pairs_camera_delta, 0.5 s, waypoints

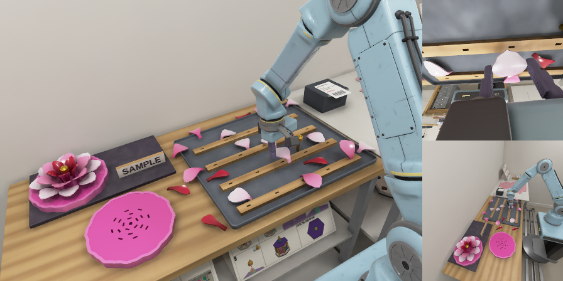R 181 38 849, 16 85 50, 80 -40 44, 53. Base. Camera 615, -8 -81 -59

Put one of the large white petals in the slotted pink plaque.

position x=-10 y=-11 z=-11 rotation rx=+0.6 ry=-1.3 rz=+0.0 grip=-10 | base forward=+0 left=+0 turn_left=+0.0
